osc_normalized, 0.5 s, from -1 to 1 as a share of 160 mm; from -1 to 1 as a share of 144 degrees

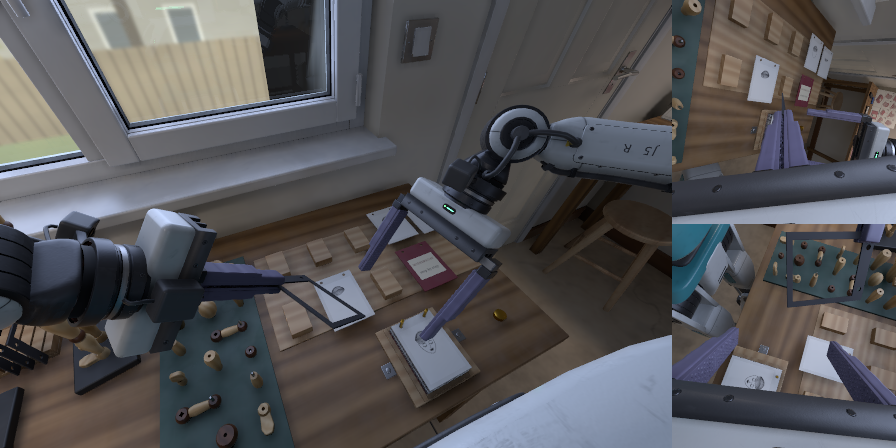R 322 -203 196, -11 54 -83, 98 19 -1, 128. L 381 -34 245, 20 -70 -69, 38 -59 71, 2. Base. Camera 145 -31 571, 66 -27 -70, -38 -92 0

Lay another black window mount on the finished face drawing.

[0.034, 0.209, 0.074, 0.047, 0.007, 0.013, -1.00, -0.086, -0.372, -0.153, -0.003, -0.030, -0.095, 1.00, 0.000, 0.000, 0.000]
